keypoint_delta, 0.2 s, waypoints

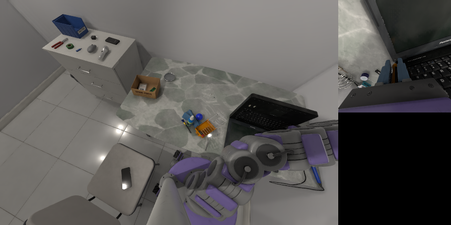R 750 737 205, 8 98 20, -86 -3 51, 19. Base. Camera 796, 0 89 45, 100 0 0

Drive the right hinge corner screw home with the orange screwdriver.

R497509503480500506522498496 B500500500
